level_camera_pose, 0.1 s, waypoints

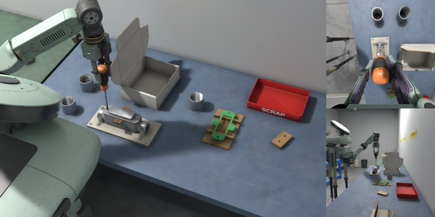R -251 1012 1128, 0 100 0, 47 0 88, 31. Base. Camera 1249, -3 72 69, 100 5 0
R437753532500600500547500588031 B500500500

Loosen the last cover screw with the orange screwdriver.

R437754533500600500522500598000 B500501500
